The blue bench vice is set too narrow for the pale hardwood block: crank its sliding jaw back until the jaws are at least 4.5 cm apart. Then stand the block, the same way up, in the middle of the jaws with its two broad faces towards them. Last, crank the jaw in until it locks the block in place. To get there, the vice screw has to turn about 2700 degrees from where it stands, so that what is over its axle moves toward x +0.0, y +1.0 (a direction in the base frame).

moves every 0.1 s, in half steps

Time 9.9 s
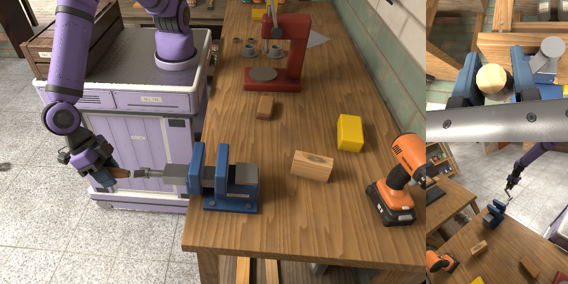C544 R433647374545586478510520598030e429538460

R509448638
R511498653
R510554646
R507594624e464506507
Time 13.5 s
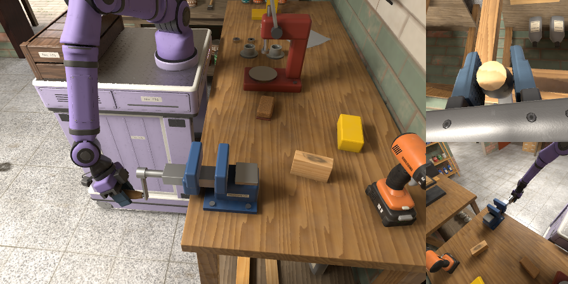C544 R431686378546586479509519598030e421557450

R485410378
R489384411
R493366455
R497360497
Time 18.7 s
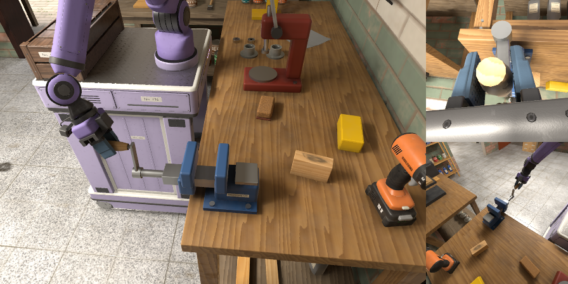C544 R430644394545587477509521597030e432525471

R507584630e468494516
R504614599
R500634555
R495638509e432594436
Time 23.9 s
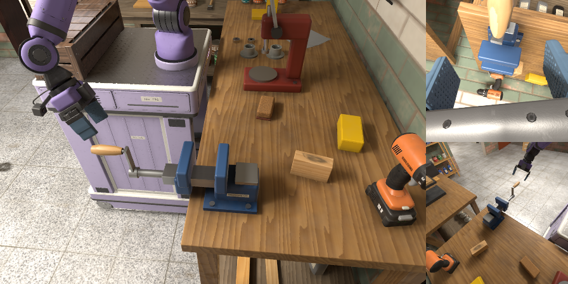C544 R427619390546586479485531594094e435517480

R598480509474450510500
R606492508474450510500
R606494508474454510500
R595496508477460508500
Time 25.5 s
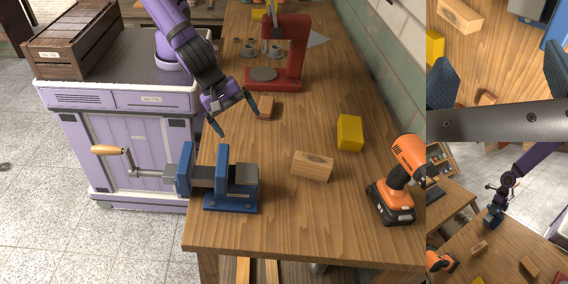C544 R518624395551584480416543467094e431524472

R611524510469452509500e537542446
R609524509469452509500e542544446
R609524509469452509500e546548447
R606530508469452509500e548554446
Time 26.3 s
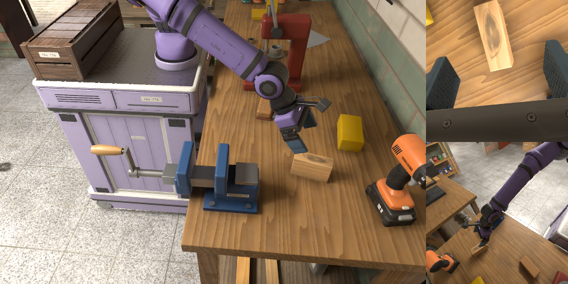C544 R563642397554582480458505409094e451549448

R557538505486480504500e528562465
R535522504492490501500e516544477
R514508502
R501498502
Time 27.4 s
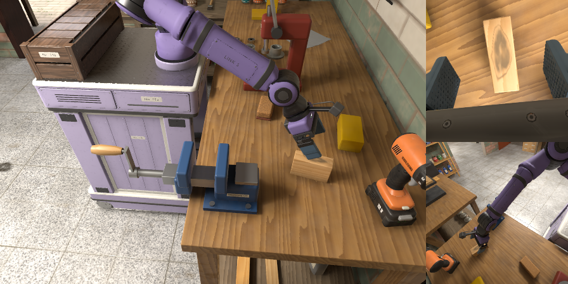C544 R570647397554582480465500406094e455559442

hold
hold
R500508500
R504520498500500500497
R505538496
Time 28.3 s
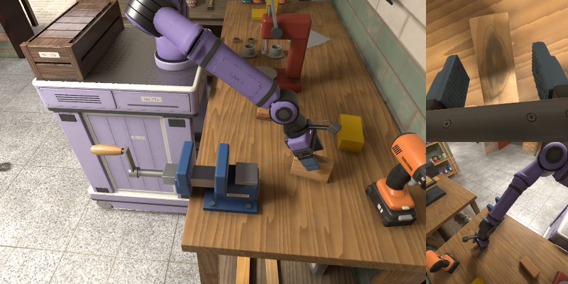C544 R572661396554582480464500407071e460566439

R499516503500500500460
R498504501500500500460
R498500501500500500460
R496498502500500500490
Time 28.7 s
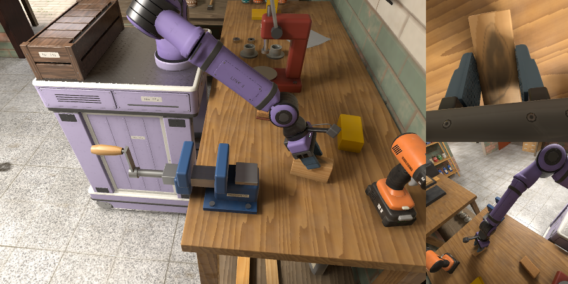C544 R572663396554582480464501407039e461567439

R497498503498500501490
R498498501500500500490
R498498501
hold
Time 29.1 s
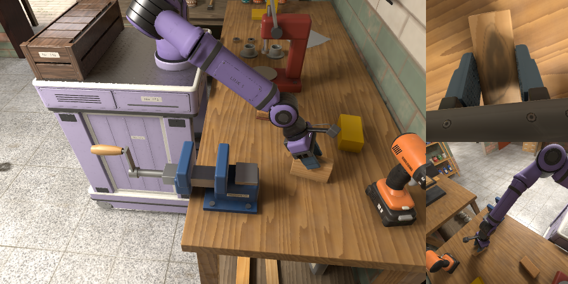C544 R572663396554582480464500407040e461567439

hold
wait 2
R499486503
R497470503
R487446501500506500500
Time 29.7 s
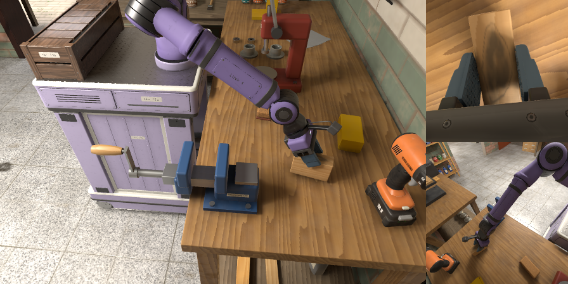C544 R571659396553582480464501407040e460566439

R472426497499514498500
R453416492497524499500
R431414487500534500500e483398556
R419414486500542500500e485398564
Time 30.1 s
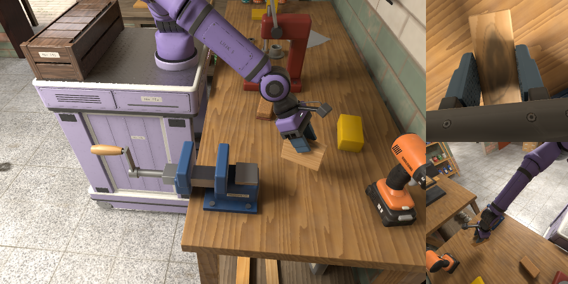C544 R559642393548582469445500417040e457547449

R414414484500544500500e490400572
R412414484500546500500e494406575
R409418481501548502500e493418573
R404430481501546502500
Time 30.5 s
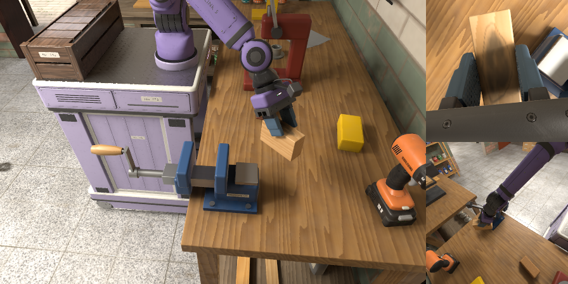C544 R540624389534582454420500441040e455527465

R401446483500546500500
R395470481500546500500
R391486481500546500500
R386494480500546500500
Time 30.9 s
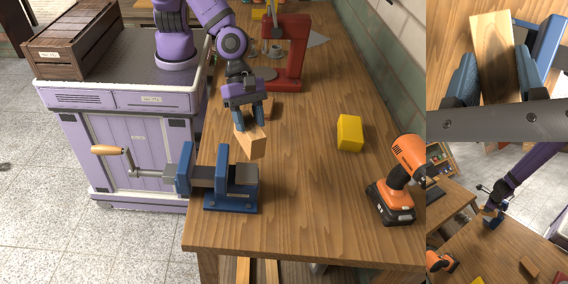C544 R517619384517582445404501472040e455517476

R387496482500546500500e500482524
R390498483500546500500e496490515
R399498484500542500500
R425498489501530502500
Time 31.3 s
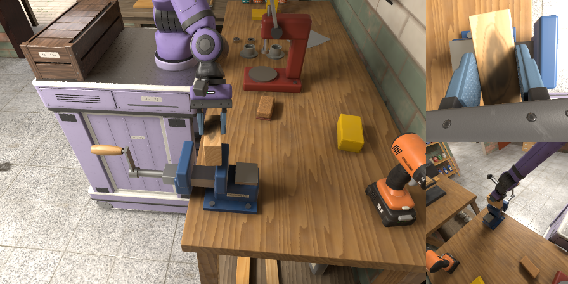C544 R495619380498582443400501504040e454514480

R451498493498518501500
R478496499498508501500
hold
hold
R499496503500500500500
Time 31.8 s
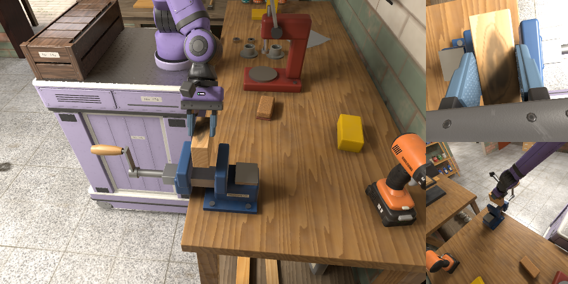C544 R491619379495582443400500509040e454513481

R499498503
R496506502
R495518502
R492534501500502500500
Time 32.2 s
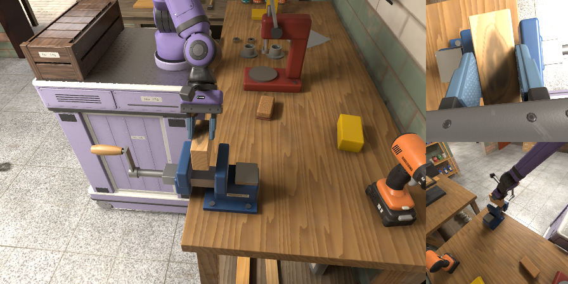C544 R490623379494582443400500510040e454514480

R492550501
R495558502e513524470
R495556504
R497546503
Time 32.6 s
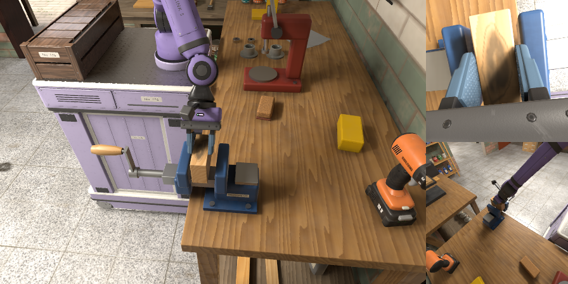C544 R489636379494582443401500510040e458519474

R499534503
R497520503
R497520503
hold
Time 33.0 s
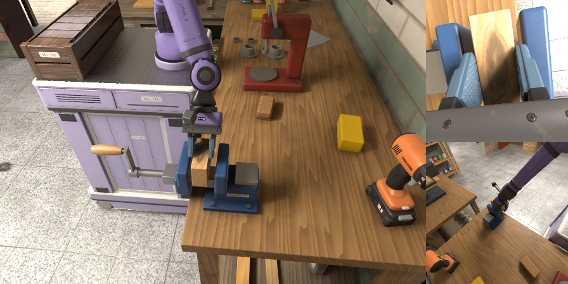C544 R489637379492581442401497510040e460520472

hold
R497508503
R499496503
R502492504
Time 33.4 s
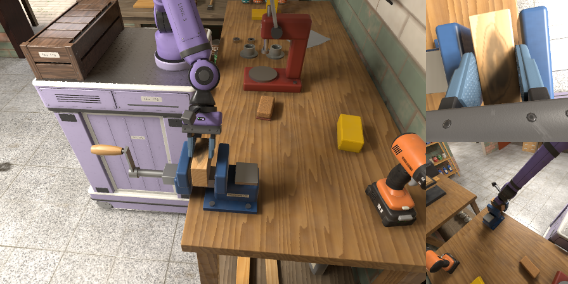C544 R489637379494582443401499510040e460520472

R502490504
R499490503
hold
hold
hold
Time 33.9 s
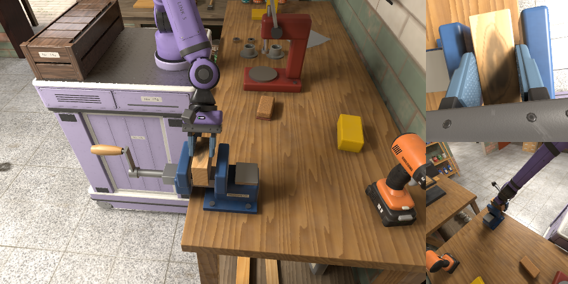C544 R490637379494582443401500510040e459520473

R501498502
R503500501
R501506502
R497512503
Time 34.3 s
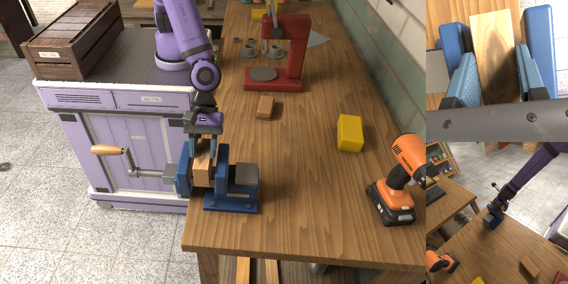C544 R490638379494582443401500510040e460520472

R497514503
R499510503
hold
R499502503
hold
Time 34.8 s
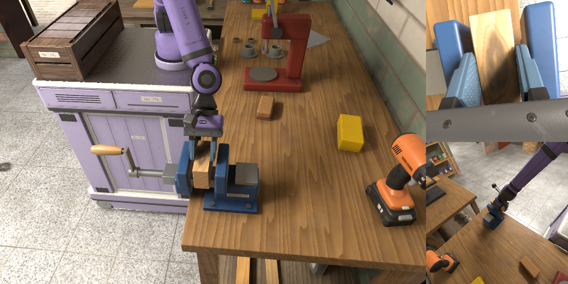C544 R490640379493581442401499510040e461521471

hold
R499502503501500497510
R499502503501500497506
hold
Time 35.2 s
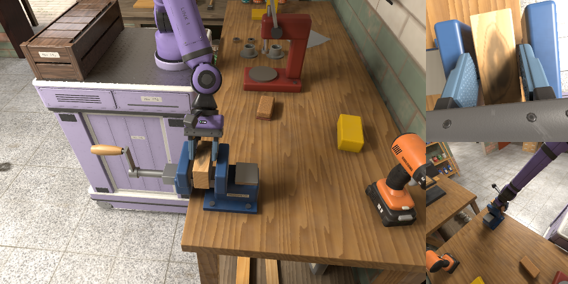C544 R490640379494582443401500510045e461521471

hold
R496492502
R497482503
R493466503501502497503
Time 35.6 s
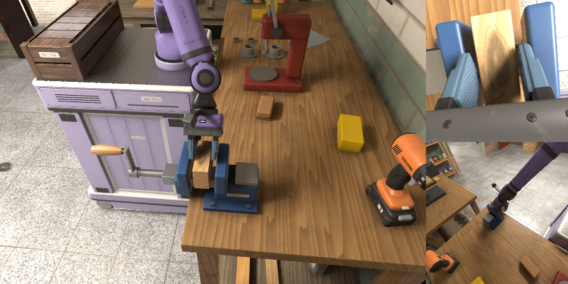C544 R490638379495582443401501510046e460521471

R485450505501506493500
R464434507502514486520e450472535
R444434512506524473500
R429446512510530463509
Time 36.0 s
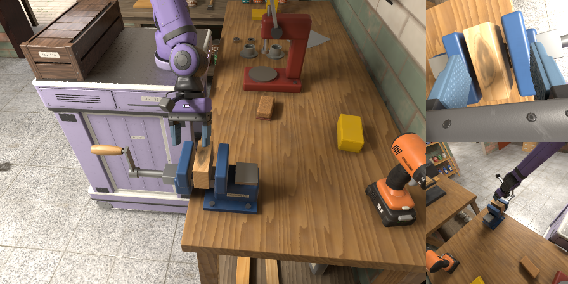C544 R482627380500584446404515524075e451516478

R421450513513534459500e410484538
R414460514514538459500e418490537
R412476515514538459500e419498529
R406488515517538460500e406510524
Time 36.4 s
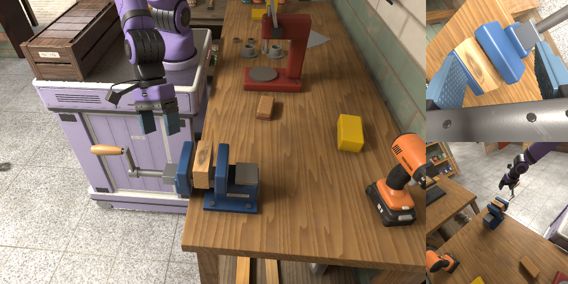C544 R463620383513588454424538552075e432513486

R405494518520538461500e398520521
R405496518522538462500
R403496519523538463500
R403496517526540464500
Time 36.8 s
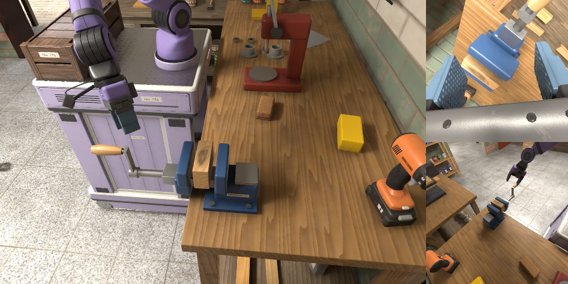C544 R443619387526589463455545577075e411518491

R404496516527540466500
R407498517527538468500
R407500517530538469500
R425512514529536472500
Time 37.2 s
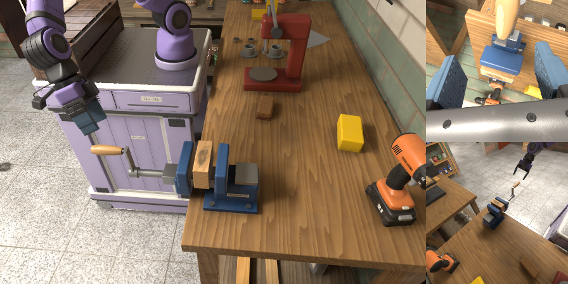C544 R423619390538588473490532594075e397524495

R453534508528532474500
R485556500522524481497
R510572493513516490500
R526572489505508496492
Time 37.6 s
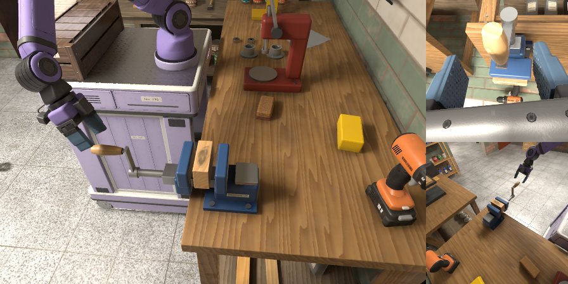C544 R421633389545587479509519598067e391532490

R528564490
R525544491500500500500
R517528495
R507516497500500500460
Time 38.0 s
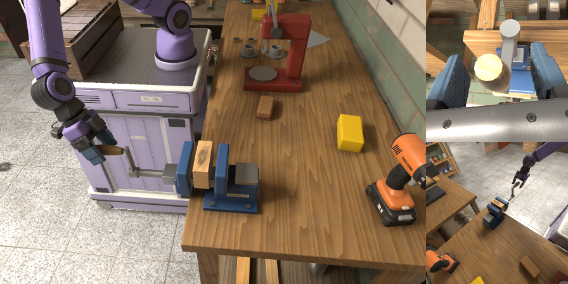C544 R426642387545587479509518598057e391538483

R502504499500500500460
R501498502500500500460
R500498504500500500471
hold
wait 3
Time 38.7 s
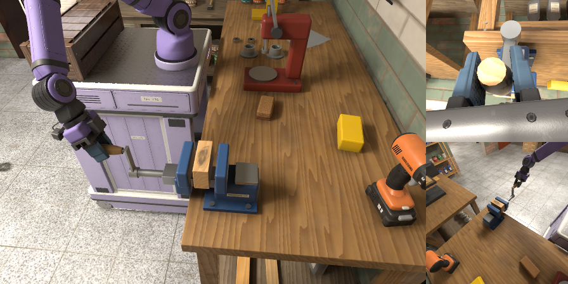C544 R426642387545587479510518598029e391538482

R497504460500500500506
R493516416
R491550390
R490582395496500500500
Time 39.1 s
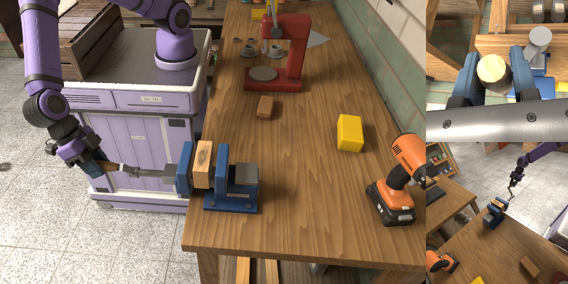C544 R425648373545587481509517598030e393548471

R494612428
R496624467
R501622513
R503618547492502501506
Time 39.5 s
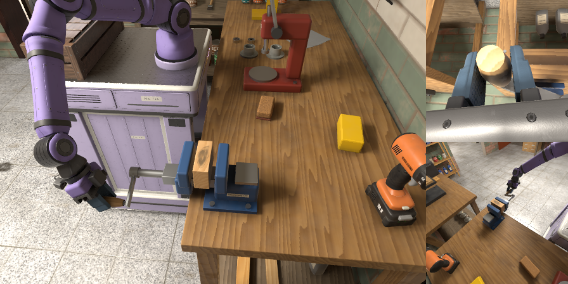C544 R425673368546587481509516598030e391567461

R509602594494500501506
R512566630
R515510651
R513462647
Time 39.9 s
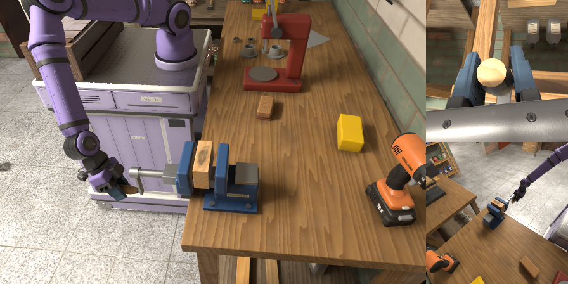C544 R427687392545587479510519598030e382565469

R511420622
R508390593
R503368547
R499362503
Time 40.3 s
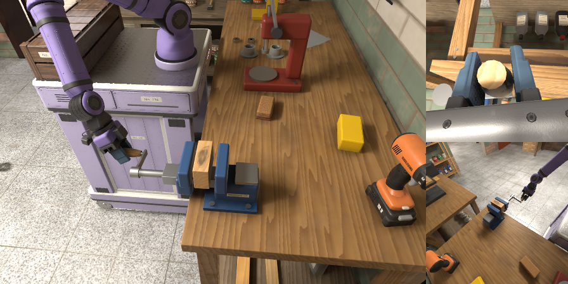C544 R429666409545587479510519598030e382544486

R494370452500500500500
R491388410
R486424366
R486472346
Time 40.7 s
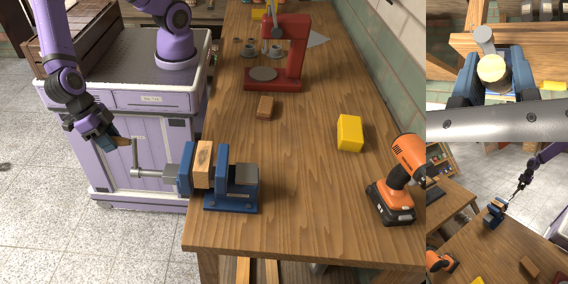C544 R428643393545587480510517598030e390536485

R487522348
R488562365496500500500
R491596401
R495616439
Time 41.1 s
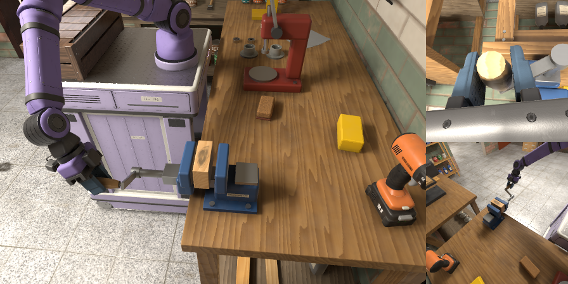C544 R425656366546587482509516598030e393557465

R499624487
R502622523
R506612563
R511594603
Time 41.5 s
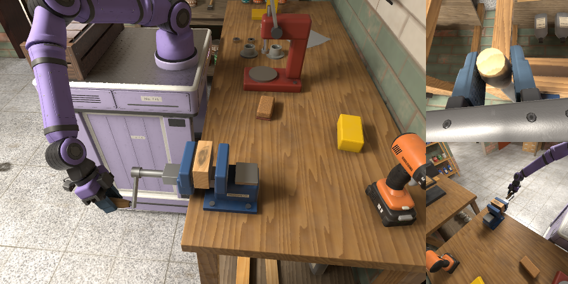C544 R426681373545587480509517598030e388569462

R513550637
R515502651
R514446640
R511408618
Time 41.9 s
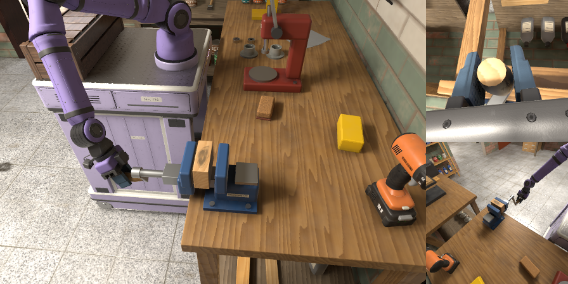C544 R429683401545587479510519598030e381559474

R507380576
R504366533
R499366483
R495374439
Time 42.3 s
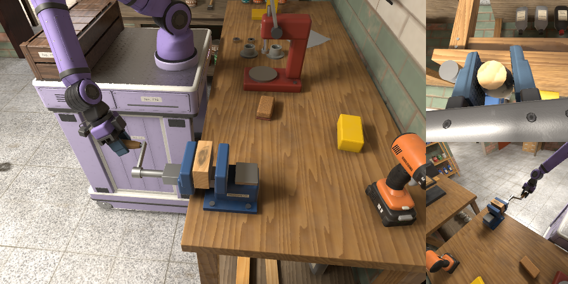C544 R430657408545587480509518598030e385539488

R490400393
R487438357
R486488344
R486534351
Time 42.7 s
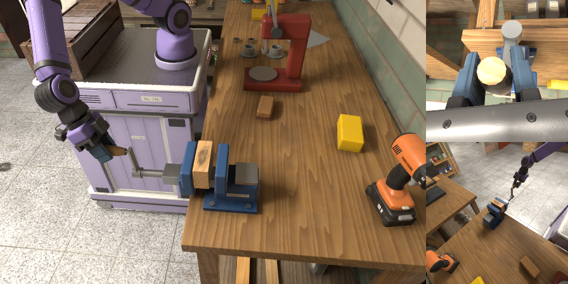C544 R428643382545587481509517598030e391542478

R488576380
R492604412
R497622458
R499626498
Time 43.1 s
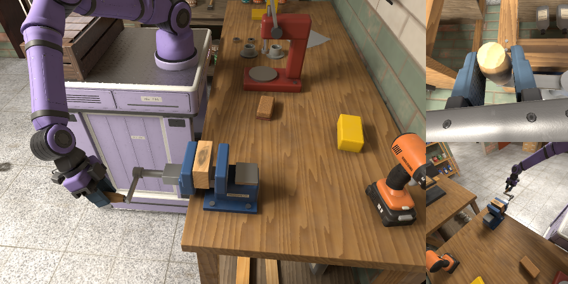C544 R427665366546587482509515598031e392564461

R504616540
R507610576
R510576596
R510540596
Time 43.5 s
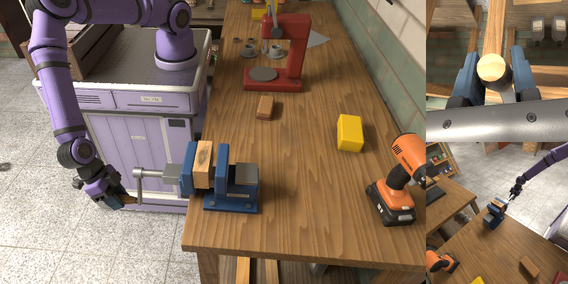C544 R428686380545587480509518598030e386570464

R507512565
R502500530
hold
hold
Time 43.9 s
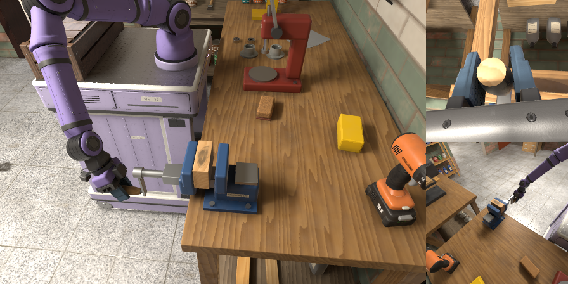C544 R429688387545587480510518598029e384568466

R503490547498500501506
R507476591
R509440610
R510408605
